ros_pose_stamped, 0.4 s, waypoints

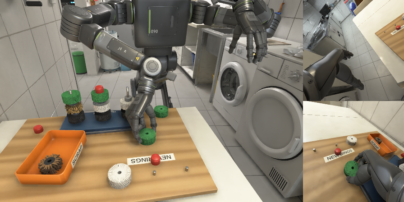R 582 -173 37, 28 20 -94, 57 -82 0, 32, tips 15 14 124, 15 79 125, 6 44 68, -10 40 60, -21 40 55. L 481 184 259, 0 0 -100, -100 0 0, 96, tips 15 12 123, 21 -106 124, 4 -106 125, -13 -107 122, -28 -104 102. Base. Camera 1025 -252 421, -85 18 -49, 20 98 1
right_pose: {position: {x: 0.5820, y: -0.1734, z: 0.0370}, orientation: {x: -0.940, y: -0.295, z: -0.166, w: 0.052}}
right_gripper: {position: 0.0325}
right_thumb: {thumb_x: 0.0147, thumb_y: 0.0139, thumb_z: 0.1242}
right_index: {index_x: 0.0150, index_y: 0.0788, index_z: 0.1252}
right_middle: {middle_x: 0.0064, middle_y: 0.0440, middle_z: 0.0680}
right_ring: {ring_x: -0.0095, ring_y: 0.0401, ring_z: 0.0604}
right_little: {little_x: -0.0207, little_y: 0.0401, little_z: 0.0549}
left_pose: {position: {x: 0.4812, y: 0.1845, z: 0.2590}, orientation: {x: 0.707, y: -0.707, z: -0.001, w: 0.000}}
left_gripper: {position: 0.0960}
left_thumb: {thumb_x: 0.0151, thumb_y: 0.0120, thumb_z: 0.1231}
left_index: {index_x: 0.0211, index_y: -0.1057, index_z: 0.1242}
left_middle: {middle_x: 0.0040, middle_y: -0.1062, middle_z: 0.1253}
left_ring: {ring_x: -0.0125, ring_y: -0.1069, ring_z: 0.1215}
left_little: {little_x: -0.0281, little_y: -0.1044, little_z: 0.1022}
base: {forward: 0.0000, left: 0.0000, turn_left: 0.000}

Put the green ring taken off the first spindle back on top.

right_pose: {position: {x: 0.5818, y: -0.1727, z: 0.0590}, orientation: {x: -0.940, y: -0.295, z: -0.166, w: 0.053}}
right_gripper: {position: 0.0178}
right_thumb: {thumb_x: 0.0154, thumb_y: 0.0294, thumb_z: 0.1222}
right_index: {index_x: 0.0163, index_y: 0.0640, index_z: 0.1233}
right_middle: {middle_x: 0.0064, middle_y: 0.0441, middle_z: 0.0630}
right_ring: {ring_x: -0.0095, ring_y: 0.0411, ring_z: 0.0569}
right_little: {little_x: -0.0207, little_y: 0.0404, little_z: 0.0516}
left_pose: {position: {x: 0.4815, y: 0.1845, z: 0.2588}, orientation: {x: 0.707, y: -0.707, z: -0.001, w: 0.000}}
